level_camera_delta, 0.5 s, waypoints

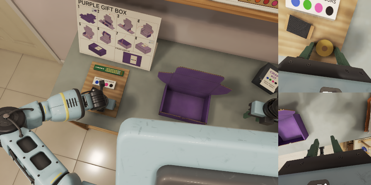R 464 766 150, 0 100 -1, 96 -1 -27, 40. L -160 953 257, 5 98 20, 97 0 -26, 68. Base. Camera 977, 0 95 32, 100 0 0

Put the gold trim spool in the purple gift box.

R500500500 L500499499500501500475 B500500500
